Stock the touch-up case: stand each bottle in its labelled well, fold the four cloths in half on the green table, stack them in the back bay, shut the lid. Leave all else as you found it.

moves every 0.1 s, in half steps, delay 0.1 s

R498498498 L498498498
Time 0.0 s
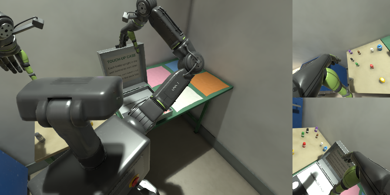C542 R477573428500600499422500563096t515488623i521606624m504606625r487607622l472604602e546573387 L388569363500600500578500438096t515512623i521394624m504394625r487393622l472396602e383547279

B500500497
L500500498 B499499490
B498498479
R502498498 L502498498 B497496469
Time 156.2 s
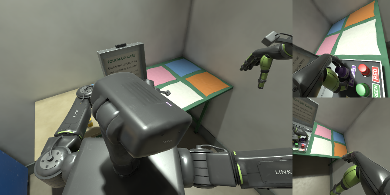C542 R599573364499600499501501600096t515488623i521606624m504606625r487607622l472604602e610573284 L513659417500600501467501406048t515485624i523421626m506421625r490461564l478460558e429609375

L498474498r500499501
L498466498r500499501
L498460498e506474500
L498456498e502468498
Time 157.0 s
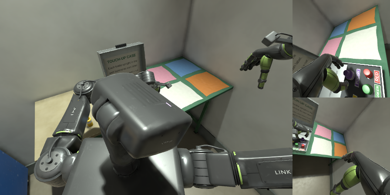C542 R599573364499600499501501600096t515488623i521606624m504606625r487607622l472604602e610573284 L512645417500600501467501406048t515485624i523421626m506421625r490460566l479460559e429601374

hold
hold
hold
L486492497
L474482496
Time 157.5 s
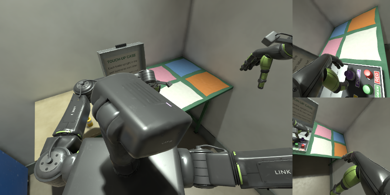C542 R599573364499600499501501600096t515488623i521606624m504606625r487607622l472604602e610573284 L513644417500600501467501406048t515485624i523421626m506421625r490460566l479460559e430600374

L460474495
L447470492
L433472485
L422478478t500501500
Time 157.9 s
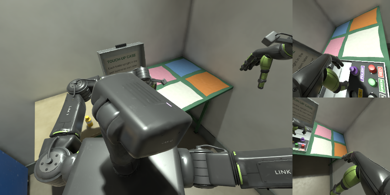C542 R599573364499600499501501600096t515488623i521606624m504606625r487607622l472604602e610573284 L505639416500600501467501406048t515485624i523421626m506421625r490460566l479460559e422599373

L418488472498498500500e422490480
L419494468i500499500m500499500
L419498466500498500500
L419500466t500501500
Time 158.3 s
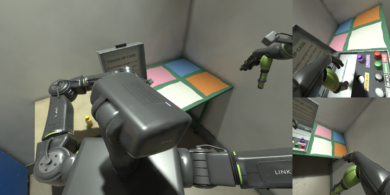C542 R599573364499600499501501600096t515488623i521606624m504606625r487607622l472604602e610573284 L487636410500600501468501405049t515485624i523421626m506421625r490460566l479460559e404597369

L419498468498498500500
L417498466498498502500i500499500
L417498466498498502500
L419498468498498500500t500501500m500499500e434502449
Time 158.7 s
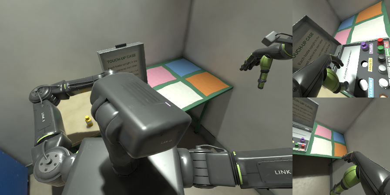C542 R599573364499600499501501600096t515488623i521606624m504606625r487607622l472604602e610573284 L470637403500600501469501405051t515486624i524420626m506420625r490460566l479460559e388599361

L419500468500498500500e433500441
L417500466500496500500t500501500i500499500
L417498466
L419498468498498500500t500501500m500499500
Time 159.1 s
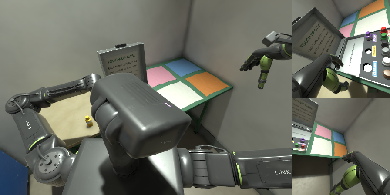C542 R599573364499600500501500600096t515488623i521606624m504606625r487607622l472604602e610574284 L452637396500600501472501404052t515487624i524420626m506419625r490460566l479460559e372600348

L419500468
L417498468500498500500t500501500i500499500m500499500
L417498466
L421500466498498500500t500501500m500499500
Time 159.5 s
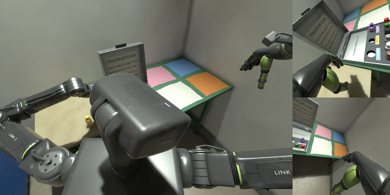C542 R599573364499600500501500600096t515488623i521606624m504606625r487607622l472604602e610574284 L434636389500600501473501404054t515487624i524419626m506419625r490460566l479460559e360604331

L425504470
L432506475498498502500
L446514480
L463524487500498500500
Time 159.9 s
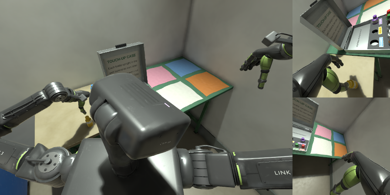C542 R599573363499600500501500600096t515488623i521606624m504606625r487607622l472604602e610574284 L418637382500600500474500403055t515488624i524418626m506418625r490460566l479460559e353607312

L479534494
L492538499
L498538500
L500530502
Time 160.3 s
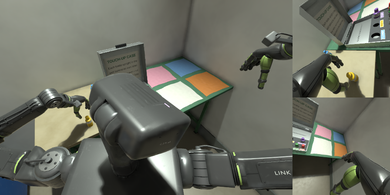C542 R599573363499600500501500600096t515488623i521606624m504606625r487607622l472604602e610574284 L412644380500600500475500403055t515488624i524418626m506418625r490460566l479460559e352608304

L500516502
hold
hold
hold
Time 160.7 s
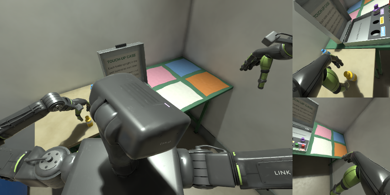C542 R599573363500600500501500600096t515488623i521606624m504606625r487607622l472604602e610574284 L412648380500600500475500403055t515488624i524418626m506418625r490460566l479460559e352609303

hold
hold
L500502504
hold
L500500502
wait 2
L500510500
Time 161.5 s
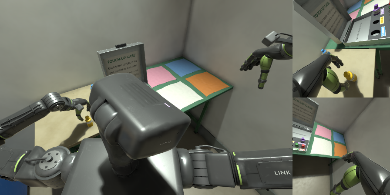C542 R599573363500600500501500600096t515488623i521606624m504606625r487607622l472604602e610574284 L412648380500600500475500403055t515488624i524418626m506418625r490460566l479460559e352609304

L500522500
L500528500
L502528500t500498500i500501500m500501500
L500524500t500499500
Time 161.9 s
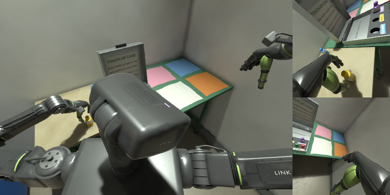C542 R599573363499600500501500600096t515488623i521606624m504606625r487607622l472604602e610574284 L413653380500600500475500403055t515488624i524418626m506418625r490460566l479460559e352609303

L500520500i500500499m500501500
L500520500t500495500i500502500m500502500
L500520502t500497500i500503500m500503500
L500518502t500495500
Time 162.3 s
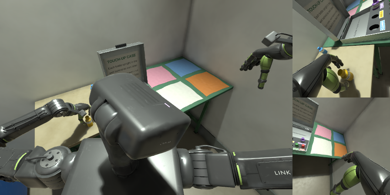C542 R599573363499600500501500600096t515488623i521606624m504606625r487607622l472604602e610574284 L413658380500600500475500403051t515485624i524420625m506419625r490460566l479460559e352610303

L498516502t500501500i500501500m500501500
L500510500t500501500i500501500m500501500
Lt500501500
hold
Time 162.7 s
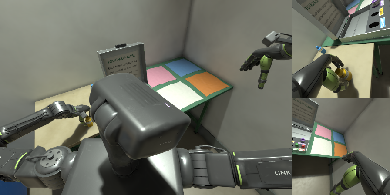C542 R599573363499600500501500600096t515488623i521606624m504606625r487607622l472604602e610574284 L413661380500600500475500403048t515485624i524422625m506421625r490460566l479460559e352610303

Lt500495500i500505500m500505500
hold
Li500505500m500505500
Lt500496500i500505500m500505500
Li500505500m500505500
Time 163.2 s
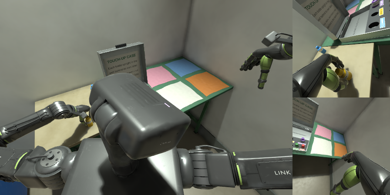C542 R599573363499600500501500600096t515488623i521606624m504606625r487607622l472604602e610574284 L413661380500600500475500403039t515480624i524427625m506426625r490460566l479460559e352610303

Lt500497500i500505500m500505500
Lt500496500i500505500m500505500
Li500505500m500505500
Lt500496500i500505500m500505500
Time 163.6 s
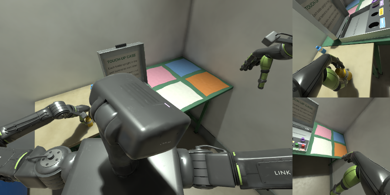C542 R599573363499600500501500600096t515488623i521606624m504606625r487607622l472604602e610574284 L413661380500600500475500403030t515477624i524433625m506432625r490460566l479460559e352610303

Lt500501500i500500499m500505500
Lt500497499i500503499m500501499
Lt501490498i499505498m500503498r500500499l500500499
Lt501484497i499507499m500504498r500500497l500500497
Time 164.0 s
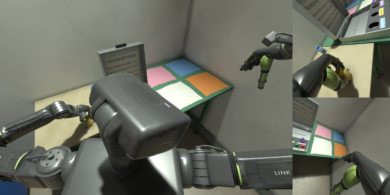C542 R599573363499600500501500600096t515488623i521606624m504606625r487607622l472604602e610574284 L413661380500600500475500403027t515478624i524434625m506436626r490460566l479460559e352610303

Lt501487498i499506499
Lr500500497
Li499507498m500505498r500500497l501499498
Ll501499498
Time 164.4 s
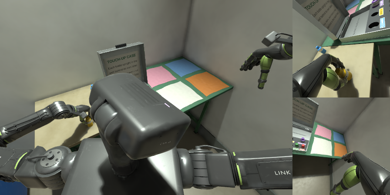C542 R599573363499600500501500600096t515488623i521606624m504606625r487607622l472604602e610574284 L413661380500600500475500403025t515475624i524434626m506436625r490460563l478460556e352610303

Lt501488497r500500497l501499498
Li499507498r500500497l500500498
Lt502487497l500500498
Lm500506498r500499497l500500498
Li499508498l500499498
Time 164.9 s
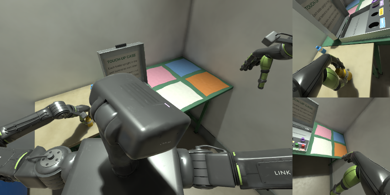C542 R599573363499600500501500600096t515488623i521606624m504606625r487607622l472604602e610574284 L413661380500600500475500403025t515475624i524435625m506436625r490460559l479459553e352610303

Lt502486497
L498498502r500499499l500499499
L498486502
L500472500t502485496r500499499
L500458500r499499499
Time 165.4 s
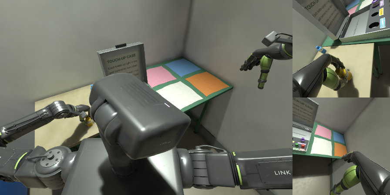C542 R599573363500600500501500600096t515488623i521606624m504606625r487607622l472604602e610574284 L413660380500600500475500403025t515475624i524435625m507436625r490458557l478458551e352610303

L500450500i498509498
L500446500m499507497
L500446502
L504446502
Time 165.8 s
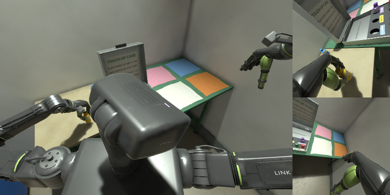C542 R599573363499600500501500600096t515488623i521606624m504606625r487607622l472604602e610574284 L413650380500600500475500403025t515475624i524434626m506436625r490458556l478458551e352609303

L510448503
L525456510e509488539
L541466517e510482555
L562480521500502500500
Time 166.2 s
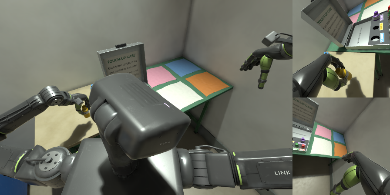C542 R599573363500600500501500600096t515488623i521606624m504606625r487607622l472604602e610573284 L416639381500600500475500403025t515475624i524435626m506436625r490458556l478458551e353607309

L576492526
L580498528
L580500528
L580500526500502498500
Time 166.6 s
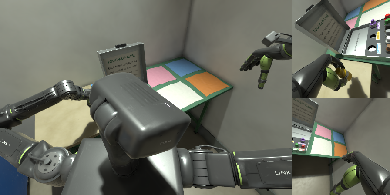C542 R599573363500600500501500600096t515488623i521606624m504606625r487607622l472604602e610574284 L431636386500600500474500403025t515475624i524435626m506436625r490458556l478458551e358604327

L582498526e552482580
L580498526502502500500
L580498526502502500500
L580500526
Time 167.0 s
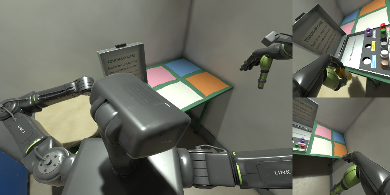C542 R599573364500600500501500600096t515488623i521606624m504606625r487607622l472604602e610574284 L449636392500600500473500404025t515475624i524435626m506436625r490458556l478458551e370601345

L580500526
L578498526502502498500t501485496i499509497m500506498r500499500
L578498526
L580498524e574490545
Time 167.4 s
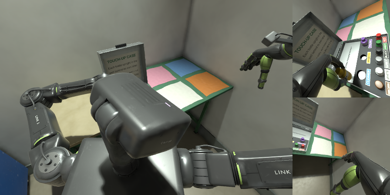C542 R599573364500600499501501600096t515488623i521606624m504606625r487607622l472604602e610573284 L468636398501600501472501404024t515475624i524435626m506436625r490458556l478458551e385599359

L578498524502502500500e575486538
L574498524e573492533
L568502521500502498500e562498525
L549514514
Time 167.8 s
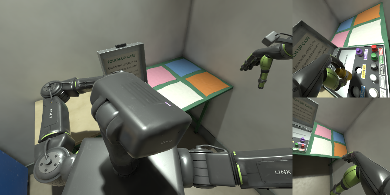C542 R599573364499600499501501600096t515488623i521606624m504606625r487607622l472604602e610573284 L485637403500600501471501404024t515475624i524435625m506436625r490457556l478458551e402597368

L531524510
L514534505
L504538500
L500536498
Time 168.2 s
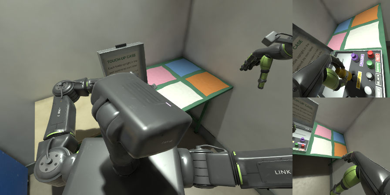C542 R599573364499600499501501600096t515488623i521606624m504606625r487607622l472604602e610573284 L494642406501600501470501404024t515475624i524435625m506436625r490457556l478458551e409600371

L498528500502500500500
L498514498
L498502498
hold
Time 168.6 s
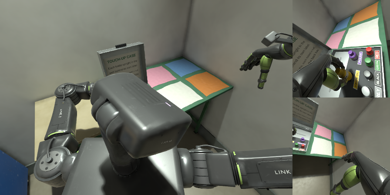C542 R599573364499600499501501600096t515488623i521606624m504606625r487607622l472604602e610573284 L494648406501600501470502405024t515475624i524435625m506436625r490457556l478458551e409603371

hold
hold
hold
L498496496
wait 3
L498504498
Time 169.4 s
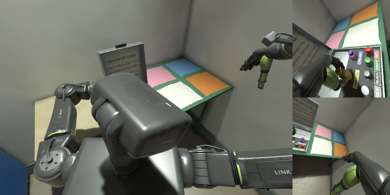C542 R599573364499600499501501600096t515488623i521606624m504606625r487607622l472604602e610573284 L494648406501600501470502405024t515475624i524435625m506436625r490457556l478458551e409603371

L498508498
L498510498
L498510498
L500508498
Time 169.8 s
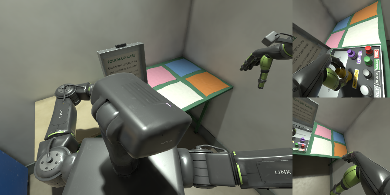C542 R599573364499600499501501600096t515488623i521606624m504606625r487607622l472604602e610573284 L494650405501600501470502405024t515475624i524435625m506436625r490457556l478458551e409604371

L500506498
L498506498
L498506498
L498506500
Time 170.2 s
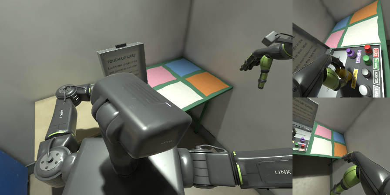C542 R599573364499600499501501600096t515488623i521606624m504606625r487607622l472604602e610573284 L494652405501600501470502405024t515475624i524435625m506436625r490457556l478458551e409606372

L498506500
hold
hold
L498498498
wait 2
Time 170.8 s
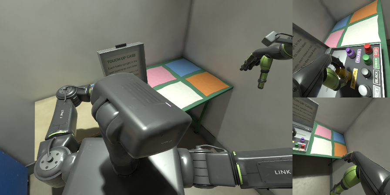C542 R599573364499600499501501600096t515488623i521606624m504606625r487607622l472604602e610573284 L494654405501600501470502405024t515475624i524435625m506436625r490457556l478458551e409606372

L498504498
L498512498
L498516498
L500514498
L500514498
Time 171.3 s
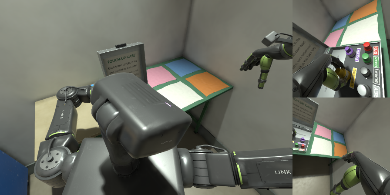C542 R599573364499600499501501600096t515488623i521606624m504606625r487607622l472604602e610573284 L494656405501600501470502405024t515475624i524435625m506436625r490457556l478458551e409608372

L500514498e502504502
Le502498500
hold
L498498496
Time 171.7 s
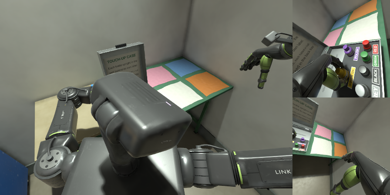C542 R599573364499600499501501600096t515488623i521606624m504606625r487607622l472604602e610573284 L494659405501600501470502405024t514475624i524435625m506436625r490457556l478458551e409609372

hold
Lt502488497i499507498m500504498
Lt500496499i500502499m500502499
Lt500501500i500499500m500499500
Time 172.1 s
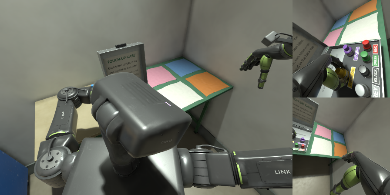C542 R599573364499600499501501600096t515488623i521606624m504606625r487607622l472604602e610573284 L494659405501600501470502405025t514475624i524434625m506435625r490457556l478458551e409609372

Lt500504500i500497500m500497500
Lt500505500i500495500m500495500
Lt500508500i500491500m500490500r500502503l501502502
Lt501504500i500493500m500491500r500503504l500501503
Li500496500m500495500r500501505l501502506
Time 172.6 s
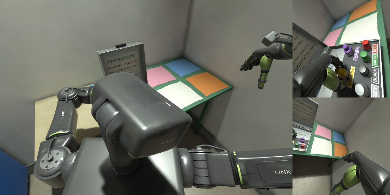C542 R599573364499600499501501600096t515488623i521606624m504606625r487607622l472604602e610573284 L494659405501600501470502405036t514480624i524429625m506430625r490457557l478458551e409609372

Lr500501503
Li500501500r500500502l500500503
Lr500500502l500500502
L498488500r500500502l500500502
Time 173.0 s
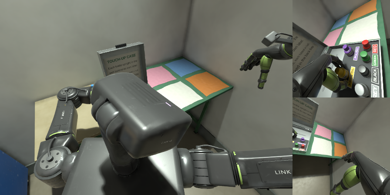C542 R599573364499600499501501600096t515488623i521606624m504606625r487607622l472604602e610573284 L494659405501600501470502405042t515482624i524425626m506424625r490460562l479460557e409609372

L498476500r500500502
L498466498r500500502
L498462498r500500502
L498460498r500500502
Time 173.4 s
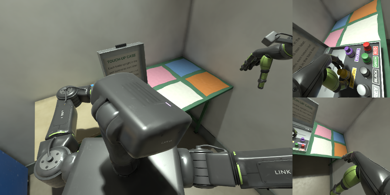C542 R599573364499600499501501600096t515488623i521606624m504606625r487607622l472604602e610573284 L494655405501600501470502405042t515482624i524425626m506424625r490459564l478460559e409607372

L498460498l501501501
L500464498
L500472498
L498484498
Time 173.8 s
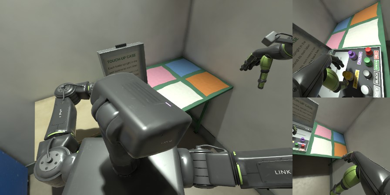C542 R599573364499600499501501600096t515488623i521606624m504606625r487607622l472604602e610573284 L494647405501600502470502405042t515482624i524425626m506424625r490460566l479461560e409603371

hold
hold
L498498500
L496496500
L488490499
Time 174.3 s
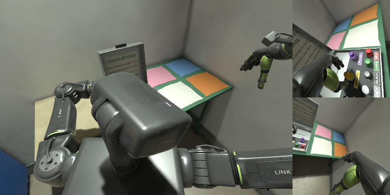C542 R599573364499600499501501600096t515488623i521606624m504606625r487607622l472604602e610573284 L494645405501600501470502405042t515482624i524425626m506424625r490460566l479461560e409602371

L476482496e477486492
L460472495e467482486
L445466494e456484481
L431470493e442490474
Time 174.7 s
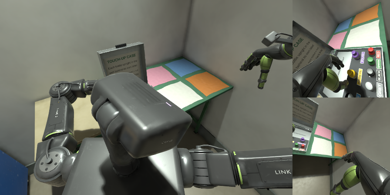C542 R599573364499600499501501600096t515488623i521606624m504606625r487607622l472604602e610573284 L489641405501600502470502405042t515482624i524425626m506424625r490460566l479461560e405600370

L419478492500498500500e433494467
L411488493498496500500
L409494493
L411498493498496502500
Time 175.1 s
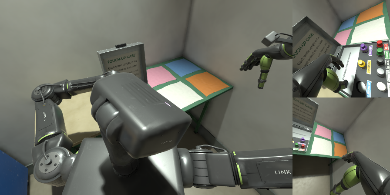C542 R599573364499600500501501600096t515488623i521606624m504606625r487607622l472604602e610573284 L472637404501600501472502404042t515482624i524425626m506424625r490460566l479461560e390599362

L411498493
L411500493500496500500
L411500491500496500500e439506438
L411500491498496500500e445502436
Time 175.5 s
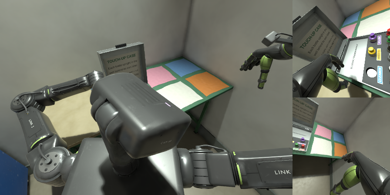C542 R599573364499600499501501600096t515488623i521606624m504606625r487607622l472604602e610574284 L453636402501600501475501403042t515482624i524425626m506424625r490460566l479461560e375601351

L409498495498496500500
L410498501500496502500
L412498509500496502500i500499500
L415500520498496500500
